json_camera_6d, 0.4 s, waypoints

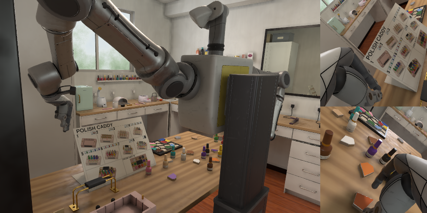R 430 302 1266, -5 98 20, -67 -19 72, 26, tips 14 21 134, 16 80 135, 7 47 80, -11 44 71. L -364 81 822, -4 98 22, 6 22 -97, 0, tips 17 -41 133, 20 -54 135, 7 -47 74, -11 -44 65. Base. Camera 579, 3 -98 -19
{"right": {"position": [0.430, 0.302, 1.266], "rotation": [-0.740, 0.099, -0.665, -0.670, -0.187, 0.718], "gripper": 0.026, "thumb": [0.014, 0.021, 0.134], "index": [0.016, 0.080, 0.135], "middle": [0.007, 0.047, 0.080], "ring": [-0.011, 0.044, 0.071]}, "left": {"position": [-0.364, 0.081, 0.822], "rotation": [0.997, 0.025, 0.068, 0.061, 0.220, -0.974], "gripper": 0.000, "thumb": [0.017, -0.041, 0.133], "index": [0.020, -0.054, 0.135], "middle": [0.007, -0.047, 0.074], "ring": [-0.011, -0.044, 0.065]}, "base": [0.000, 0.000, 0.000]}

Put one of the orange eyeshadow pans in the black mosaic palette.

{"right": {"position": [0.426, 0.341, 1.274], "rotation": [-0.735, 0.108, -0.670, -0.677, -0.188, 0.712], "gripper": 0.026, "thumb": [0.014, 0.022, 0.134], "index": [0.016, 0.080, 0.135], "middle": [0.006, 0.047, 0.080], "ring": [-0.011, 0.044, 0.070]}, "left": {"position": [-0.364, 0.081, 0.822], "rotation": [0.997, 0.024, 0.068, 0.061, 0.220, -0.974], "gripper": 0.000, "thumb": [0.018, -0.045, 0.133], "index": [0.019, -0.056, 0.135], "middle": [0.007, -0.047, 0.074], "ring": [-0.011, -0.044, 0.065]}, "base": [0.000, 0.000, 0.000]}
